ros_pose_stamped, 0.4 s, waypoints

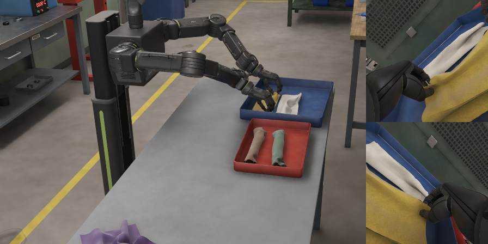R 633 7 850, 31 -1 -95, 95 -4 31, 8, tips 13 30 104, 18 51 105, 4 51 105, -11 49 102, -24 53 92. L 633 209 850, 31 -1 -95, -95 5 -31, 8, tips 13 -30 103, 18 -51 105, 3 -52 105, -11 -52 102, -24 -53 92. Base. Camera 953 -2002 1757, -30 85 -43, 95 31 -5
right_pose: {position: {x: 0.6330, y: 0.0073, z: 0.8504}, orientation: {x: 0.715, y: 0.682, z: 0.107, w: 0.113}}
right_gripper: {position: 0.0080}
right_thumb: {thumb_x: 0.0130, thumb_y: 0.0304, thumb_z: 0.1038}
right_index: {index_x: 0.0178, index_y: 0.0509, index_z: 0.1051}
right_middle: {middle_x: 0.0037, middle_y: 0.0511, middle_z: 0.1049}
right_ring: {ring_x: -0.0105, ring_y: 0.0494, ring_z: 0.1019}
right_little: {little_x: -0.0236, little_y: 0.0526, little_z: 0.0922}
left_pose: {position: {x: 0.6333, y: 0.2086, z: 0.8503}, orientation: {x: -0.680, y: 0.716, z: -0.114, w: 0.109}}
left_gripper: {position: 0.0084}
left_thumb: {thumb_x: 0.0128, thumb_y: -0.0305, thumb_z: 0.1034}
left_index: {index_x: 0.0177, index_y: -0.0514, index_z: 0.1049}
left_middle: {middle_x: 0.0033, middle_y: -0.0516, middle_z: 0.1048}
left_ring: {ring_x: -0.0106, ring_y: -0.0518, ring_z: 0.1020}
left_little: {little_x: -0.0238, little_y: -0.0532, little_z: 0.0918}
base: {forward: 0.0000, left: 0.0000, turn_left: 0.000}

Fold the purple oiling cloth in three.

right_pose: {position: {x: 0.6372, y: 0.0071, z: 0.8532}, orientation: {x: 0.715, y: 0.682, z: 0.107, w: 0.113}}
right_gripper: {position: 0.0258}
right_thumb: {thumb_x: 0.0126, thumb_y: 0.0204, thumb_z: 0.1044}
right_index: {index_x: 0.0177, index_y: 0.0580, index_z: 0.1054}
right_middle: {middle_x: 0.0037, middle_y: 0.0582, middle_z: 0.1051}
right_ring: {ring_x: -0.0105, ring_y: 0.0584, ring_z: 0.1022}
right_little: {little_x: -0.0232, little_y: 0.0600, little_z: 0.0922}
left_pose: {position: {x: 0.6376, y: 0.2094, z: 0.8536}, orientation: {x: -0.681, y: 0.715, z: -0.114, w: 0.110}}
left_gripper: {position: 0.0280}
left_thumb: {thumb_x: 0.0125, thumb_y: -0.0193, thumb_z: 0.1040}
left_index: {index_x: 0.0176, index_y: -0.0595, index_z: 0.1050}
left_middle: {middle_x: 0.0034, middle_y: -0.0599, middle_z: 0.1050}
left_ring: {ring_x: -0.0106, ring_y: -0.0600, ring_z: 0.1021}
left_little: {little_x: -0.0230, little_y: -0.0615, little_z: 0.0918}
base: {forward: 0.0001, left: -0.0006, turn_left: 0.000}
